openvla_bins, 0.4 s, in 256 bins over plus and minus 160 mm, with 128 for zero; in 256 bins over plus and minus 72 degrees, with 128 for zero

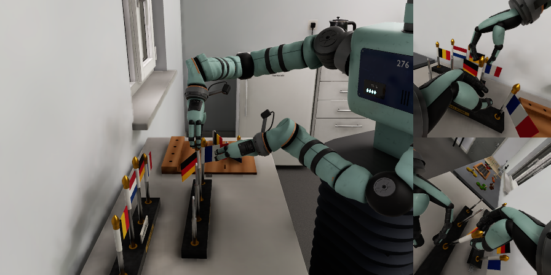R -25 11 973, 1 92 40, -20 39 -90, 26, tips 12 20 105, 20 59 105, 6 59 105. L 45 46 1024, -48 23 84, 82 -23 53, 13, tips 13 -27 104, 18 -52 106, 4 -52 105. Base. Camera 589, -1 -92 -38

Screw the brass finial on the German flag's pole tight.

128 128 128 127 52 96 81 128 128 128 128 128 128 128 128 128 128 128 128 128 128 128 42 128 128 128 128 128 128 128 128 128 128 128 128
